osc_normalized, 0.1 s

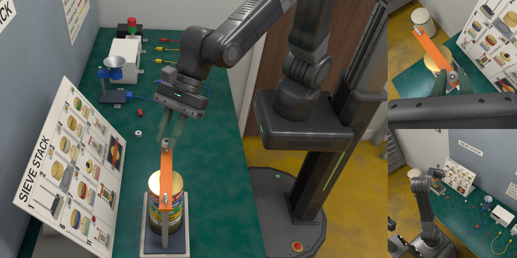R 498 369 1072, 32 50 -81, 85 -53 0, 21. Base. Camera 485 902 1602, -7 -73 -68, -100 3 6

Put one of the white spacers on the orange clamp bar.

[0.000, 0.001, -0.034, 0.000, 0.000, 0.000, 0.99, 0.000, 0.000, 0.000]
